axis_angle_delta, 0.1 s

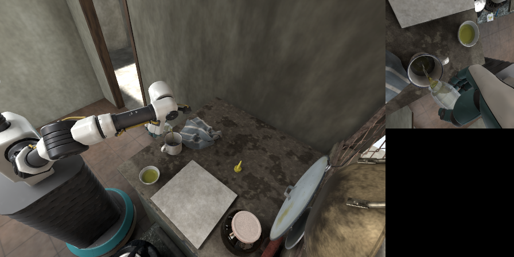R 472 -419 141, 48 49 -72, -72 -25 -65, 38, tips 15 19 124, 21 71 125, 5 73 125, -12 73 121, -28 68 109. Camera 142 -876 707, 53 44 -72, 67 -74 4

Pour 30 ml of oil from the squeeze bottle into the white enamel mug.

position: 0.0 0.0 0.0; rotation: 0.98 -0.08 0.20 0.1; gripper: 2.3; thumb: 0.0 1.4 -0.2; index: 0.0 -0.8 -0.1; middle: 0.0 -0.5 -0.1; ring: 0.0 -0.3 -0.1; little: 0.0 0.0 0.0
